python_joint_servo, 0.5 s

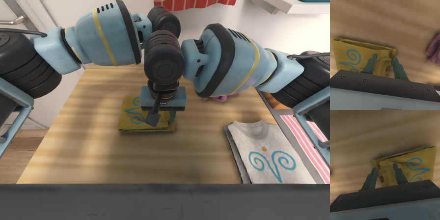R joints 119 14 -80 109 89 -99 95, 413 6 75, 1 1 -100, 0 100 1, 44. L joints 126 10 -88 79 92 -93 -110, 549 6 75, 0 0 -100, 1 -100 0, 44. Torso joints 315. Base. Head 0 55. Camera 215 0 405, 57 0 -82, 0 -100 0
right.servo_j([2.084, 0.237, -1.400, 1.902, 1.556, -1.727, 1.659])
right.gripper.move(0.044)
left.servo_j([2.194, 0.176, -1.530, 1.381, 1.603, -1.629, -1.926])
left.gripper.move(0.044)
torso.move(0.315)
base.move(0.000, 0.000, 0.000)
head.move(0.000, 0.961)

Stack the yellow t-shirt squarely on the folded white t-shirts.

right.servo_j([2.037, 0.199, -1.466, 1.865, 1.484, -1.670, 1.657])
left.servo_j([2.135, 0.228, -1.557, 1.437, 1.554, -1.583, -1.923])
